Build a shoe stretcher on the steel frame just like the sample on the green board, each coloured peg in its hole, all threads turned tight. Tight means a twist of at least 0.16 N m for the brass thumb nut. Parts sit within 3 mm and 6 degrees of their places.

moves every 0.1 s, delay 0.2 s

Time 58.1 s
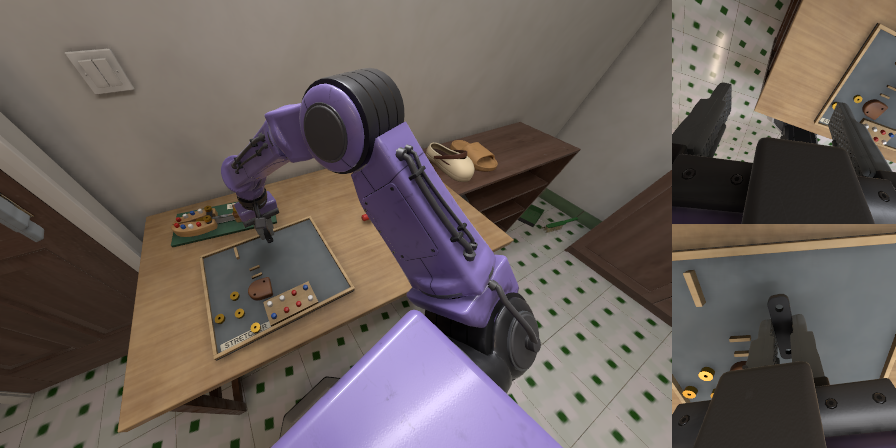C549 R456626357499600500584500555017e510521314 L368569301500600500578500562094e411518229 E461549

R576501533500503499500
R576501533500503499500
R576500533500503499500
R576500533500504499500
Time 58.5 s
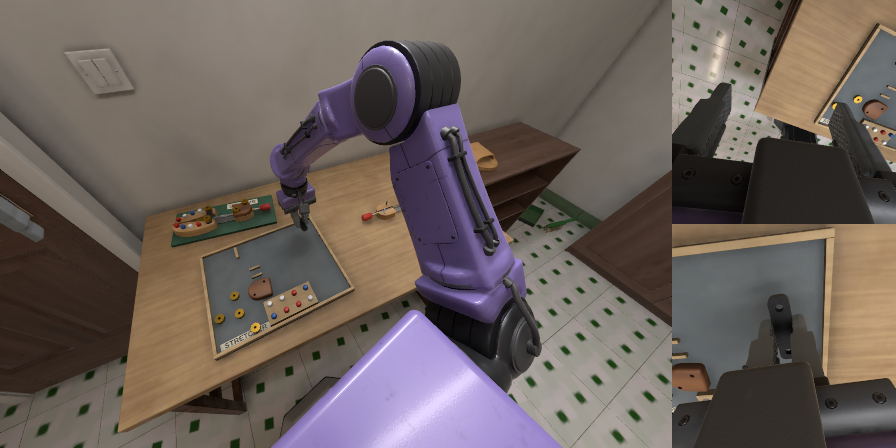C549 R481626367500600500586500552017e524518318 L368569301500600500578500562094e411518229 E461549

R576500533
R576500533500504499500e545504512
R576500533500503499500e544507512
R575500533500504500500
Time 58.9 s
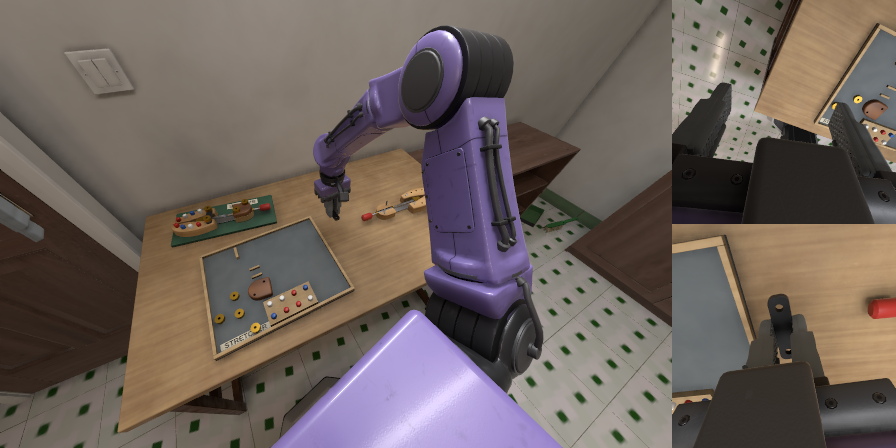C549 R505626378500600500587500549017e539518322 L368569301500600500578500562094e411518229 E461549

R575500533500503500500
R575501533500503499500
R575500533500503499500
R576501533500503499500
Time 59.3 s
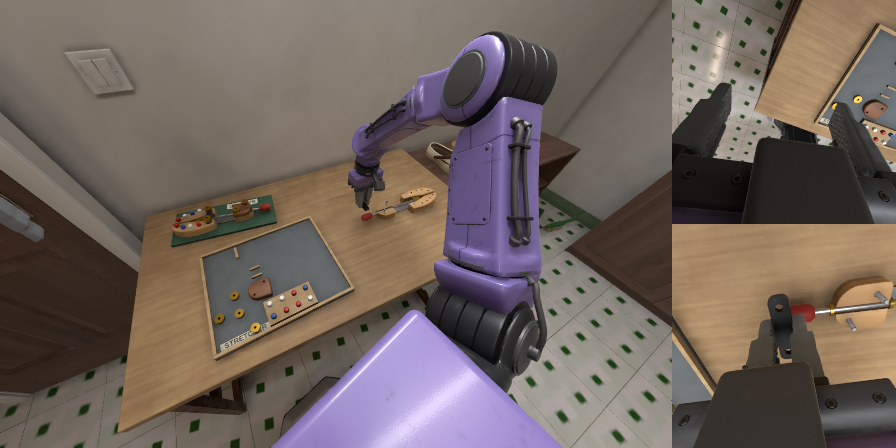C549 R530626389499600499589501545017e553521326 L368569301500600500578500562094e411518228 E461549

R574501532501503499500
R568504529
R559507525501502499500
R543511519
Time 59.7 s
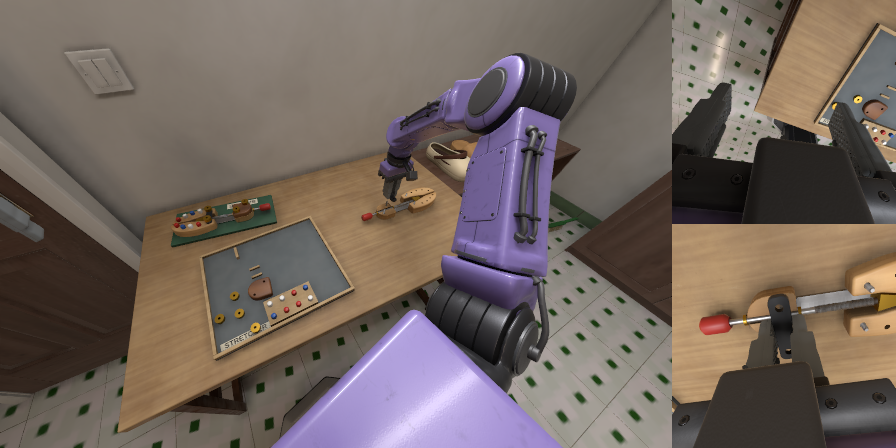C549 R554626399500600499591500542017e563528329 L368569301500600500578500562094e411518228 E461549

R528513513
R514512507
hold
R501504501500500500500
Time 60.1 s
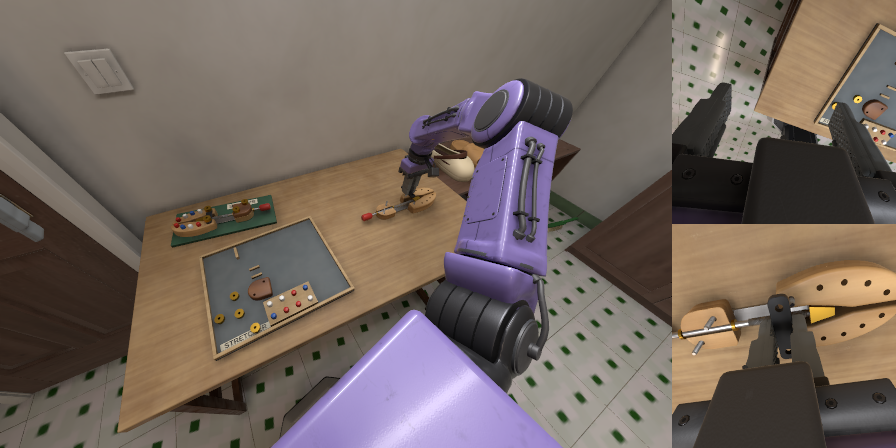C549 R568630405500600499591500541017e568535332 L368569301500600500578500562094e411518228 E461549

hold
hold
hold
R500499499
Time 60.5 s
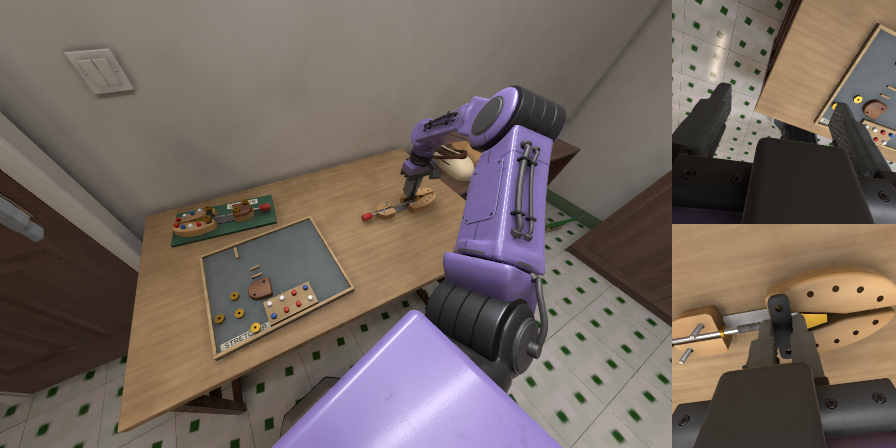C549 R569632406500600499591500541017e568536333 L368569301500600500578500562094e411518229 E461549

R501500498
R502501496
R502502495
R502502494
R502502494
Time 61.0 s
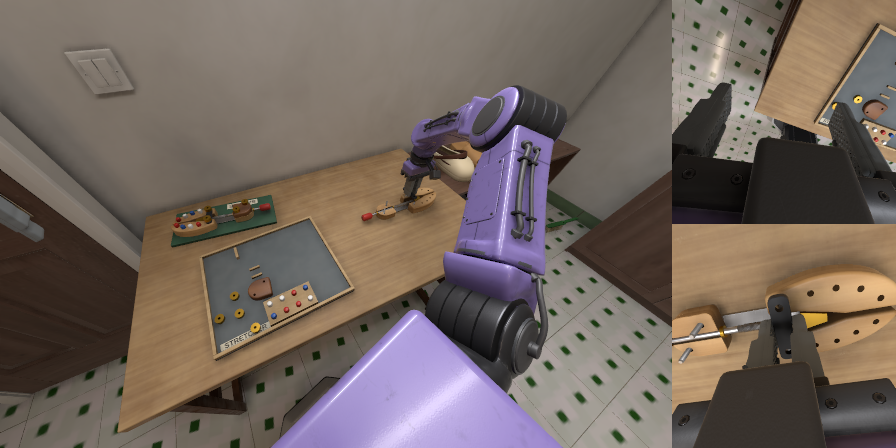C549 R569632405500600500591500541017e568535332 L368569301500600500578500562094e411518229 E461549

R502502495
R502503496
R501505498
R501506499
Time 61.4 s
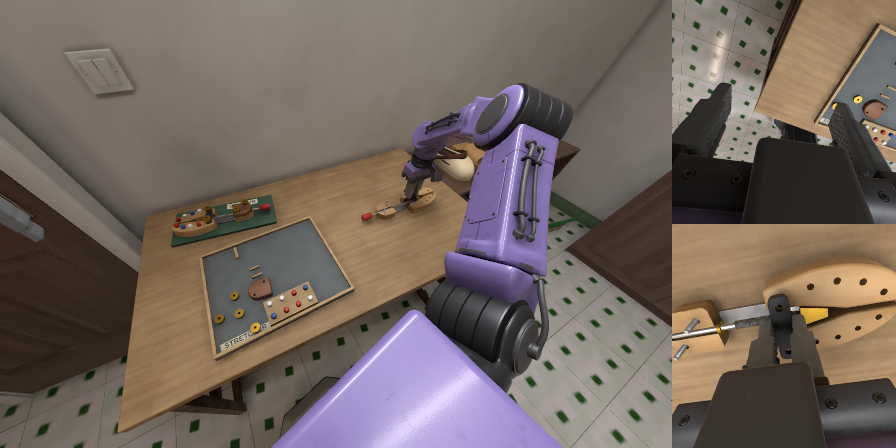C549 R570633403500600500591500541017e569534331 L368569301500600500578500562094e411518229 E461549

R500507500
R500506500
R500506500
R500506500
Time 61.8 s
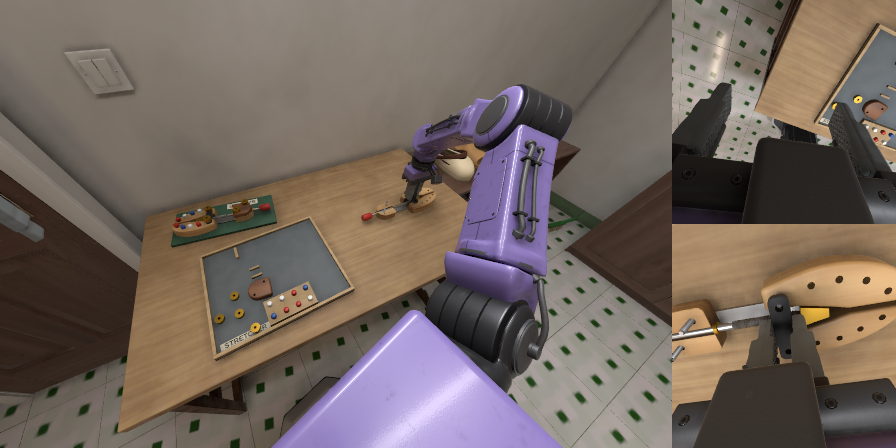C549 R570634403500600499591500541017e569535332 L368569301500600500578500562094e411518229 E461549

R500506500
R500505500
hold
hold
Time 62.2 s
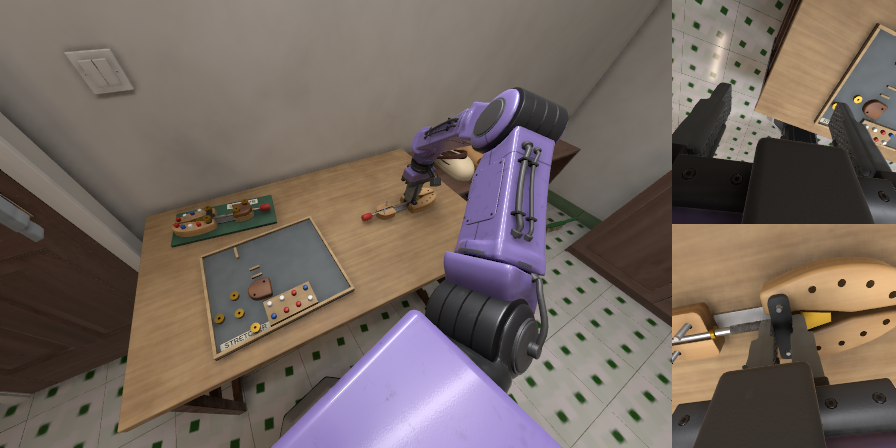C549 R570637403500600499591500541017e569536333 L368569301500600500578500562094e411518229 E461549

R500501499500500500511
hold
hold
hold
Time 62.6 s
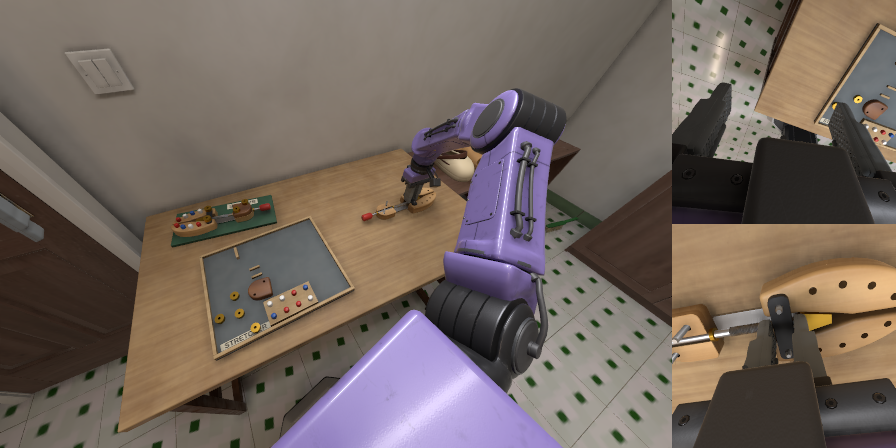C549 R570637403500600499591500541028e569536333 L368569301500600500578500562094e411518229 E461549

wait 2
R500490500e504497497
R497480498
R481471488
R463469474500501500500
